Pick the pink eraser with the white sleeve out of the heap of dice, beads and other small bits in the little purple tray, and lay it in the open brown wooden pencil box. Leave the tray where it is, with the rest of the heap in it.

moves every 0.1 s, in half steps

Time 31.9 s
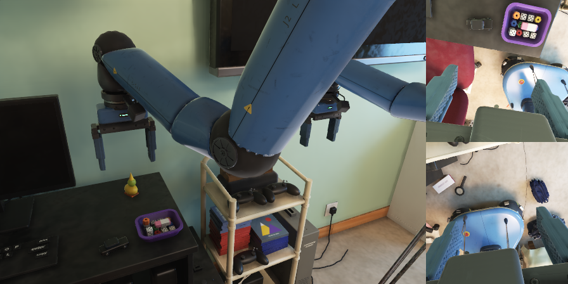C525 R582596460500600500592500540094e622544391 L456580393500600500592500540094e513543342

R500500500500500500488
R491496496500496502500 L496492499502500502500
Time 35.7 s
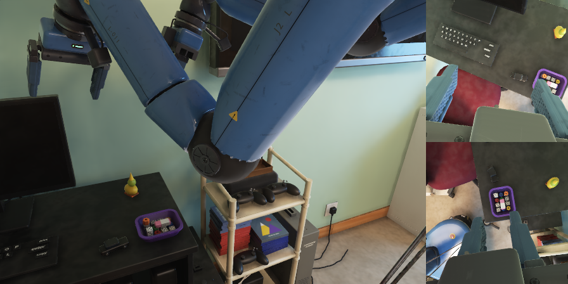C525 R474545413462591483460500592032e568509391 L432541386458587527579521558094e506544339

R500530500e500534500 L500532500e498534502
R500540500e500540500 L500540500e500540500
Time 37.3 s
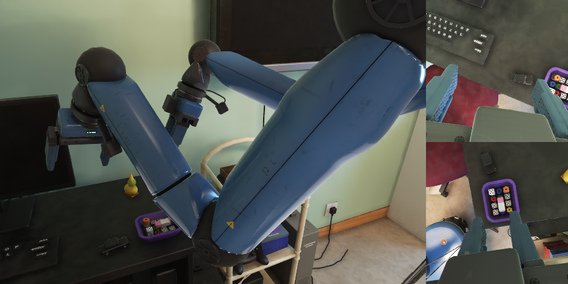C525 R474582413462591483460500592032e568545391 L432578386458587527579521558094e507580339

R500540500e500540500 L500540500e500540500
R500538500e500540500 L502538500e498540500
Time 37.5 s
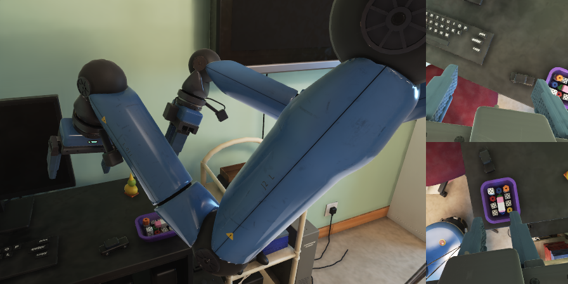C525 R474587413462591483460500592032e568550391 L432583386458587527579521558094e507584339

R500540500e500542500 L502538500e500540500
R500538500e500540500 L500538500e498540500
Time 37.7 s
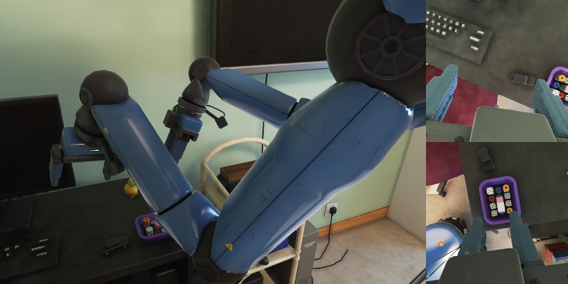C525 R474591413462591483460500592032e568554391 L432587386458587527579521558094e507589339

R500538500e500540500 L500540500e500540500
R500540500e500542500 L500540498e500540500
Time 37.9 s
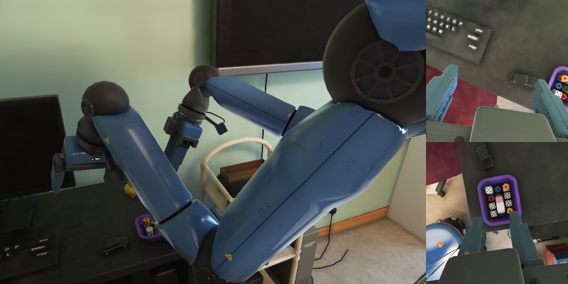C525 R474596413461591483460500592032e568559391 L432592386458587527579521558094e506593339

R502542500e502542500 L500542498e500542500
R502540500e500542500 L500540500e500540500
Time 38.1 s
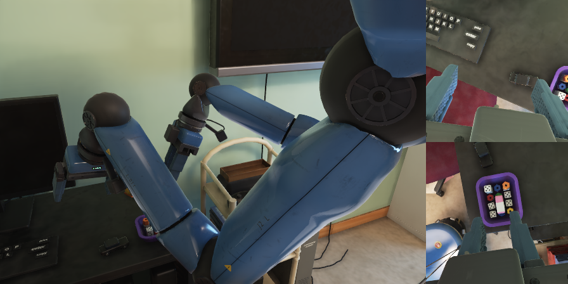C525 R474600413462591483460500592032e568563391 L432596386458587527579521558094e507598339

R500538500e500540500 L502538500e500540502
R500540500e500540500 L502538500e500540502
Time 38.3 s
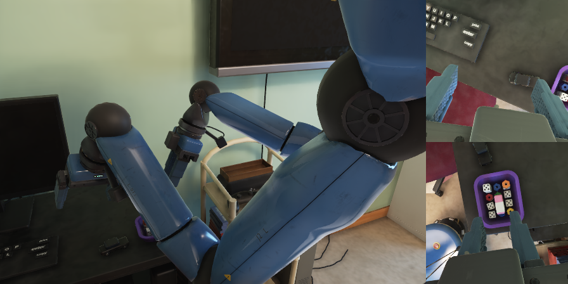C525 R474605413462591483460500592032e568568391 L432601386458587527579521558094e507603339

R500540500e500540500 L500540500e500540500
R500540500e500540500 L500540500e500540500
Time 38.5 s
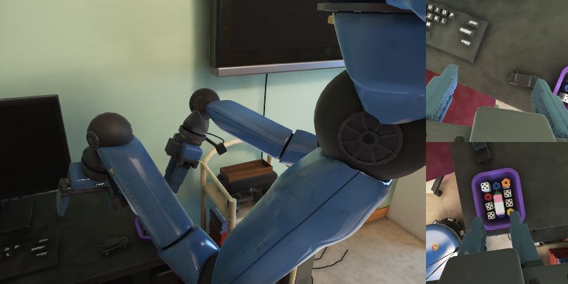C525 R474609413462591483460500592032e568572391 L432605386458587527579521558094e507607339

R500538500e500540500 L500540500e500540500
R500540500e500542500 L500540500e500540500
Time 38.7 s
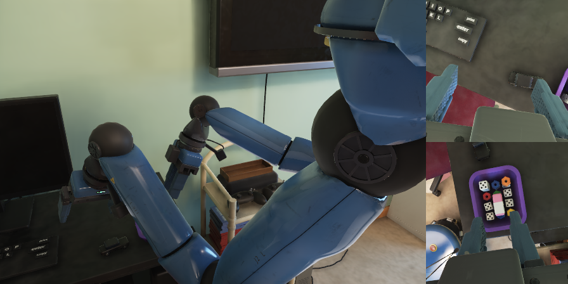C525 R474614413462591483460500592032e568577391 L432610386458587527579521558094e507612339

R500538500e500542500 L500538500e498540502
R502532498e500540500 L500530500e495538503
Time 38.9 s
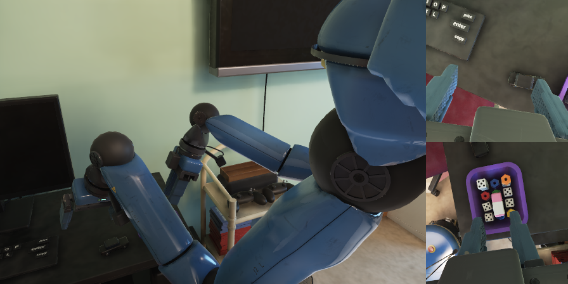C525 R474618413462591483460500592032e568581391 L432614386458587527579521558094e506616339

R500524498e498534500 L500524500e495532505
R500516500e498522500 L502516500e496522503
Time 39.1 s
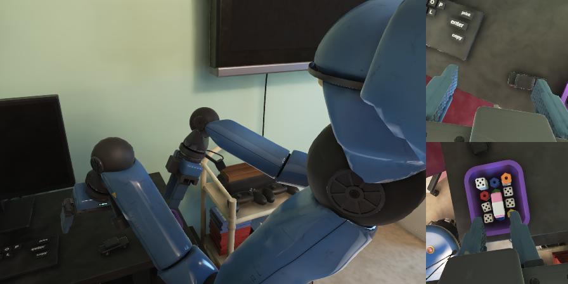C525 R474620413462591483460500592032e568585391 L432616386458587527579521558094e506620339

R500508500 L502508500
hold
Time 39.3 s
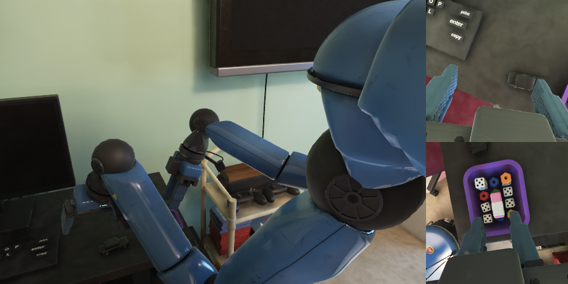C525 R474621413462591483460500592032e568586392 L432617386458587527579521558094e505621339

R502502500
hold
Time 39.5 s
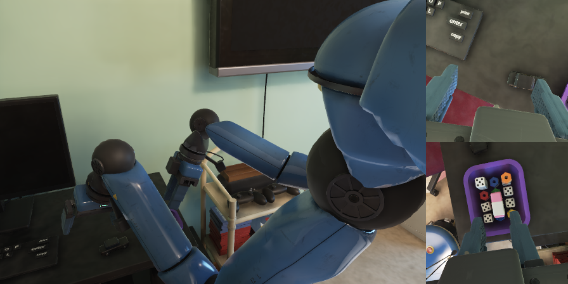C525 R474621413462591483460500592032e568586392 L432617386458587527579521558094e506621339

L500502500
hold
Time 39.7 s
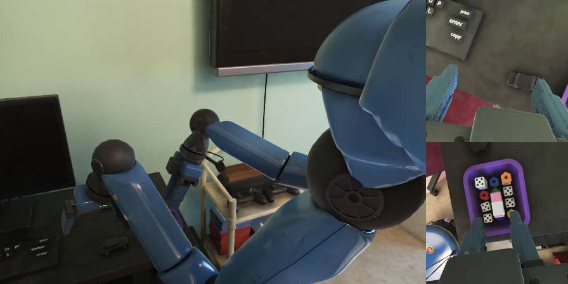C525 R474621413462591483460500592032e568586392 L432617386458587527579521558094e506621339

hold
hold
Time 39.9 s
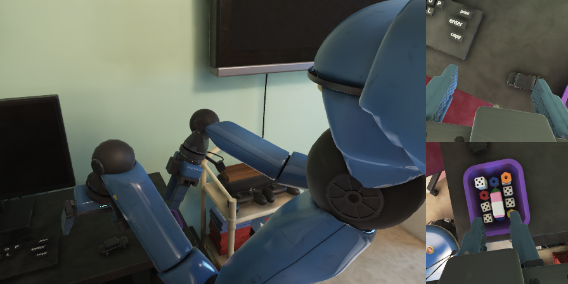C525 R474621413462591483460500592032e568586392 L432617386458587527579521558094e506621339

hold
hold
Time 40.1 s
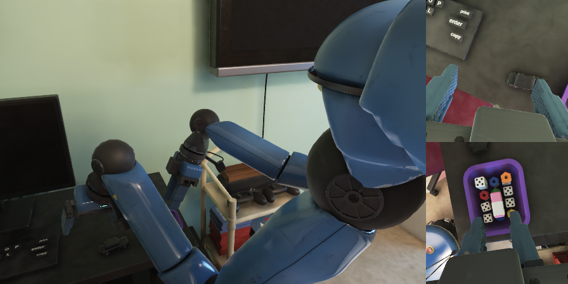C525 R474621413462591483460500592032e568586392 L432617386458587527579521558094e506621339

hold
hold
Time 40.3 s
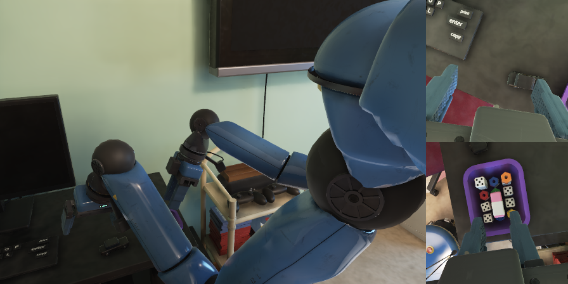C525 R474621413462591483460500592032e568586392 L432617386458587527579521558094e506621339

hold
hold
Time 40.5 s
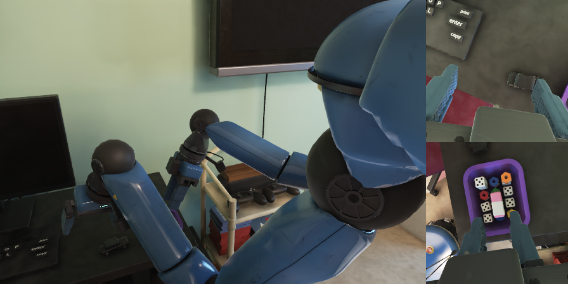C525 R474621413462591483460500592032e568586392 L432617386458587527579521558094e506621339

hold
hold
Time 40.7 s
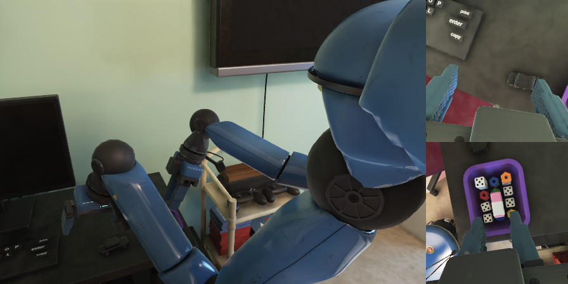C525 R474621413462591483460500592032e568586392 L432617386458587527579521558094e506621339

R495510497
R491522496
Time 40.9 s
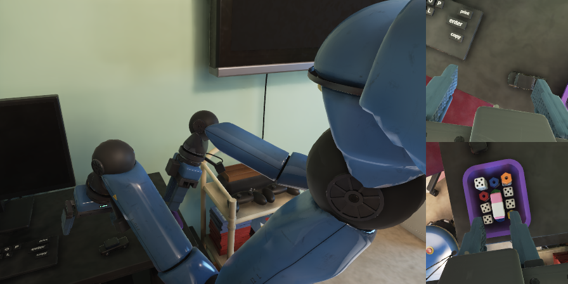C525 R473623413462591483460500592032e568586391 L432617386458587527579521558094e506621339

R484534493
R480542492500502500500
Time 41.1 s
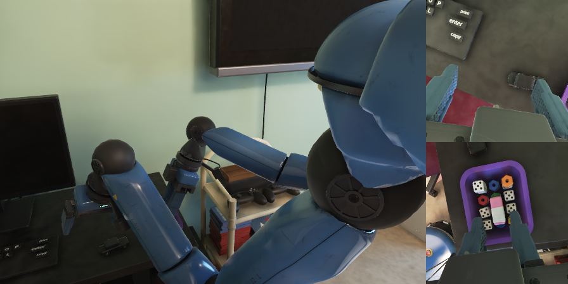C525 R471627412462591483460500592032e567585391 L432617386458587527579521558094e506621339

R482540491
R487530495
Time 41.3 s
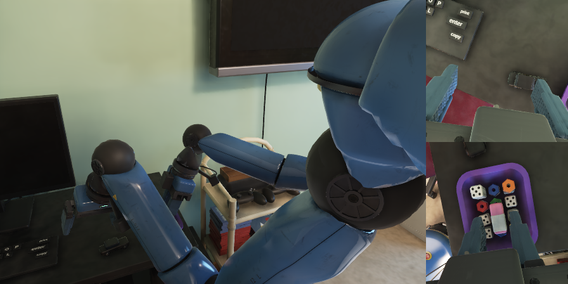C525 R469631411462591483461500592032e566584390 L432617386458587527579521558094e506621339

R489522496500500502500
R493516495
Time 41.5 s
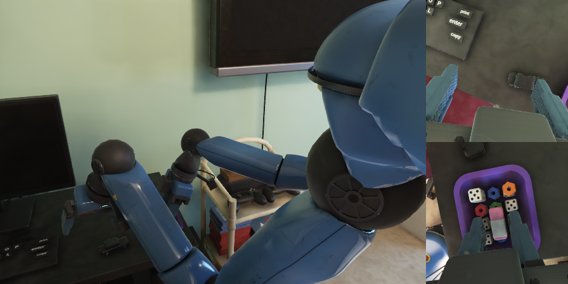C525 R468634411461591483461500592032e565583390 L432617386458587527579521558094e506621339

R495508497
hold
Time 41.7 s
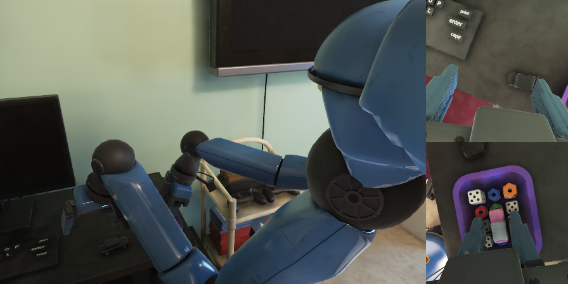C525 R468634410461591483461500592032e565583390 L432617386458587527579521558094e506621339

R500500500
R502500500500500500468
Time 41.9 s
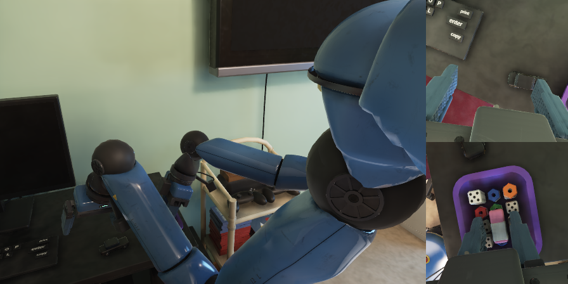C525 R468635410461591483461500592032e565583390 L432617386458587527579521558094e506621339

hold
hold
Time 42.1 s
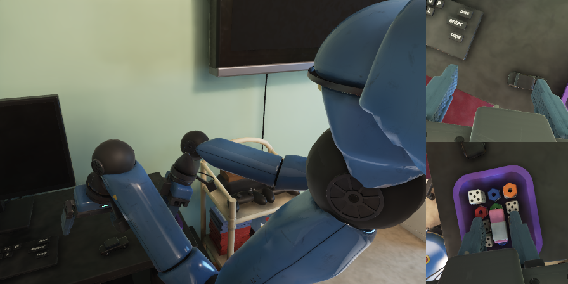C525 R468634410461591483461500592032e565583390 L432617386458587527579521558094e506621339

hold
hold
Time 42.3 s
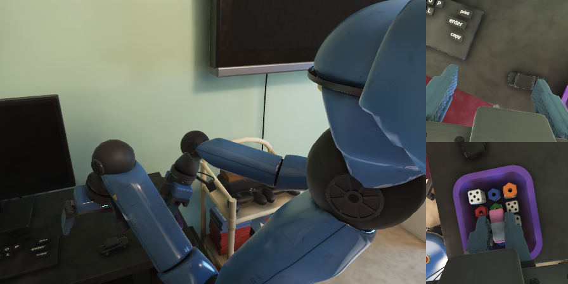C525 R468634410461591483461500592017e565583390 L432617386458587527579521558094e506621339

hold
hold
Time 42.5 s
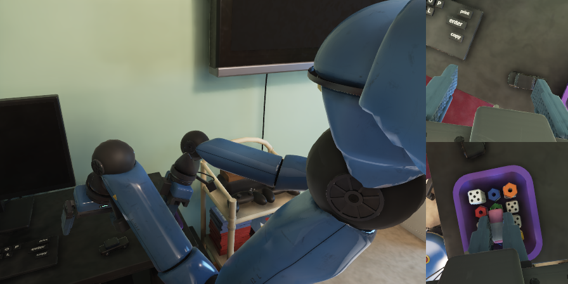C525 R468634410461591483461500592017e565583390 L432617386458587527579521558094e506621339

hold
R500498500
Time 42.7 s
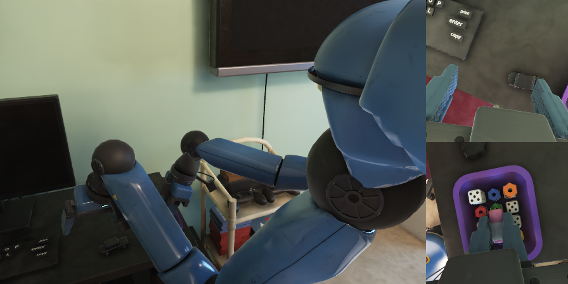C525 R468634410461591483461500592017e565583390 L432617386458587527579521558094e506621339

R500492500
R500482502
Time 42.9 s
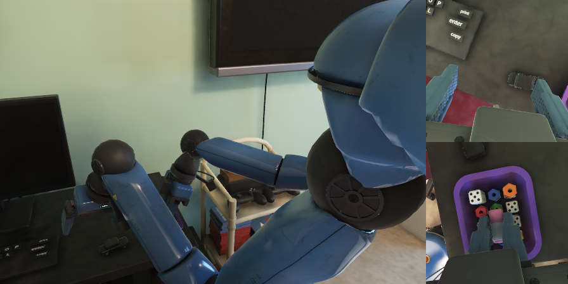C525 R468633410461591483461500592017e565583390 L432617386458587527579521558094e506621339

R507470503
R511460504
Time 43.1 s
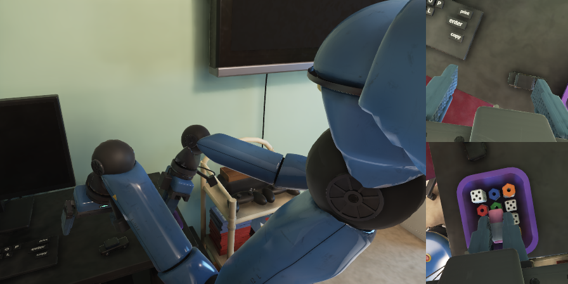C525 R469631411461591483461500592017e565583390 L432617386458587527579521558094e506621339

R518454507
R522452510
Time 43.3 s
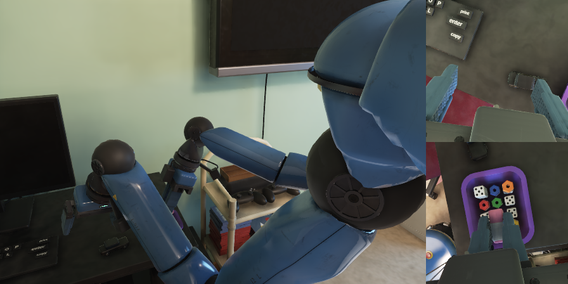C525 R471624412461591484461500592017e566584391 L432617386458587527579521558094e506621339

R520462508
R513474505
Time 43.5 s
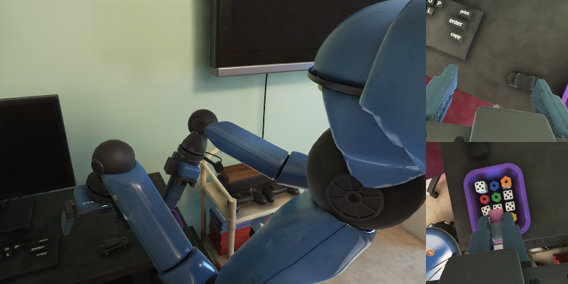C525 R473620413461591483461500592017e567586391 L432617386458587527579521558094e506621339

R506486501
hold
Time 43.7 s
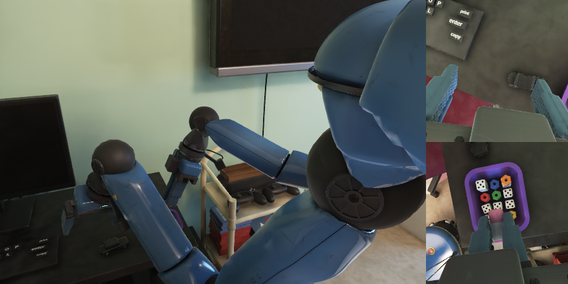C525 R474619413461591483461500592017e568586391 L432617386458587527579521558094e506621339

R500500500
hold
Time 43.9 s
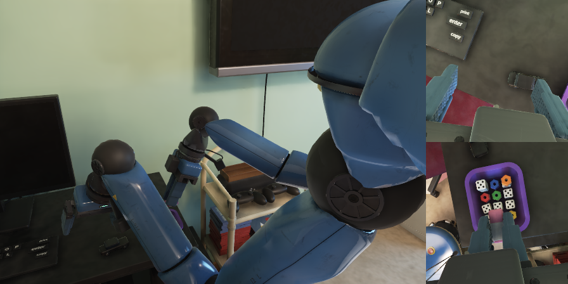C525 R473620413461591483461500592017e567586391 L432617386458587527579521558094e506621339

hold
hold
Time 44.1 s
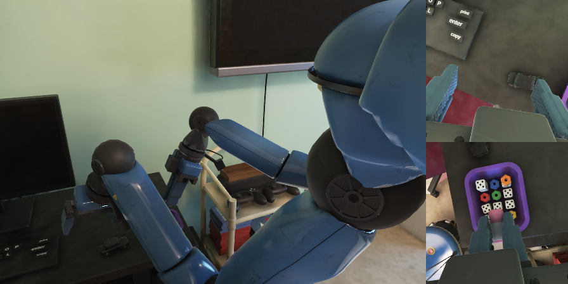C525 R473619413461591483461500592017e567586392 L432617386458587527579521558094e506621339

hold
hold
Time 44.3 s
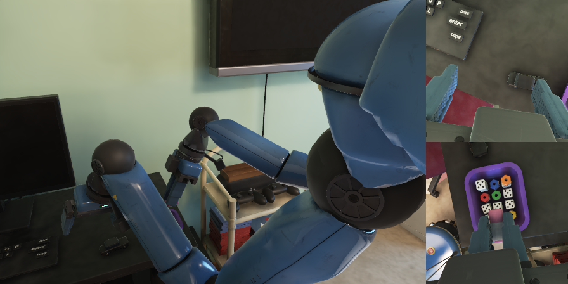C525 R473619413461591483461500592017e567586392 L432617386458587527579521558094e506621339

hold
hold
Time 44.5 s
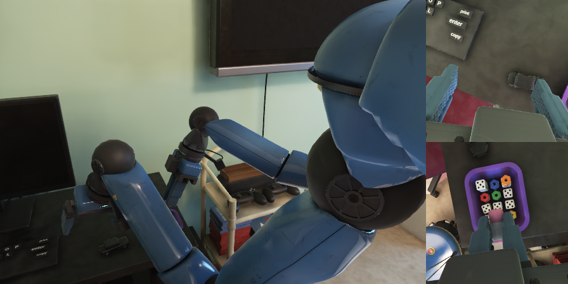C525 R473619413461591483461500592017e567586392 L432617386458587527579521558094e506621339

R509498515500506500500
R523498532500512500500
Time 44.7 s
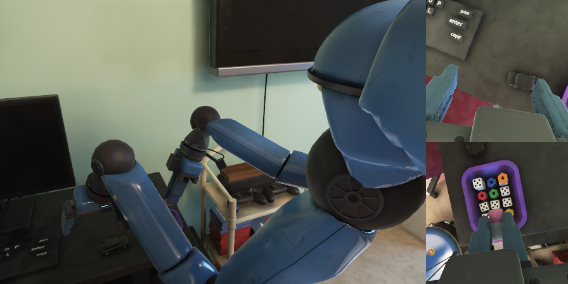C525 R475619415461591485463500593017e568586392 L432617386458587527579521558094e506621339

R539500553500520500500
R551500573500528500500
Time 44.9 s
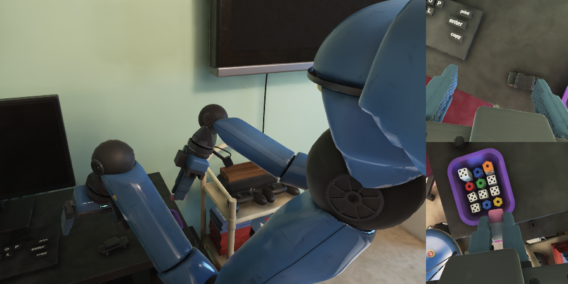C525 R480619422459591488472500596017e571589394 L432617386458587527579521558094e506621339

R560500586500532500500
R563500591500534500500
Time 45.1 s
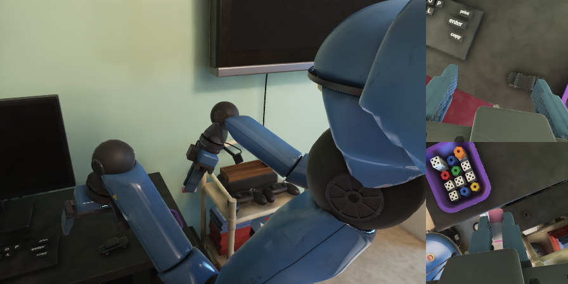C525 R487619432458590493484500599017e575593397 L432617386458587527579521558094e506621339

R563500591500534500500
R563500591500534498500
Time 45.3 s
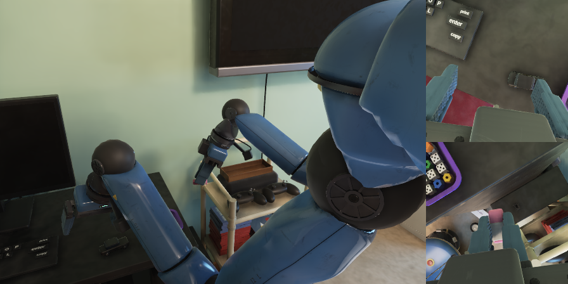C525 R494619442457590499498500600017e579595400 L432617386458587527579521558094e506621339

R563500591500536498500
R563500591500536500500
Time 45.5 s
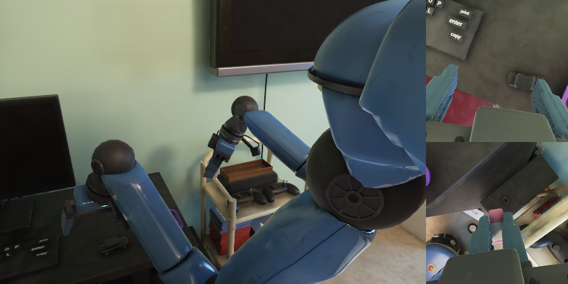C525 R501620452458591504512501599017e583596403 L432617386458587527579521558094e506621339

R565500591502534500500
R565498591502534500500
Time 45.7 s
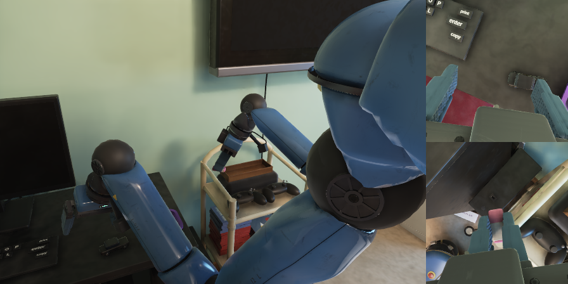C525 R506620460459591509521500598017e586597406 L432617386458587527579521558094e506621339

R565498591500534500500
R565500591500534500500
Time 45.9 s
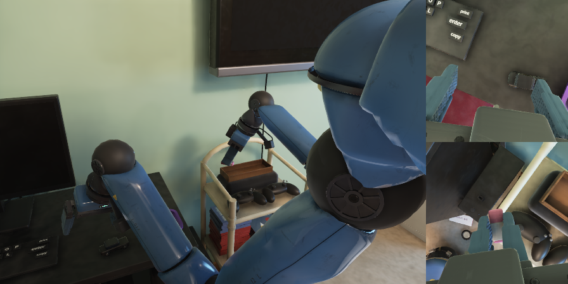C525 R515619473461591515537501593017e589597410 L432617386458587527579521558094e506621339

R565500591500534500500
R567502593502536500500
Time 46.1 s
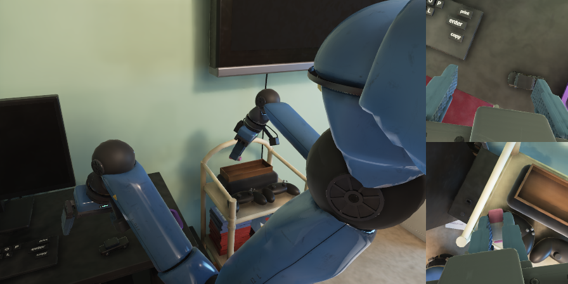C525 R523620483463591520549501587017e592596414 L432617386458587527579521558094e506621339

R565510589502536500500
R564524585500534500500
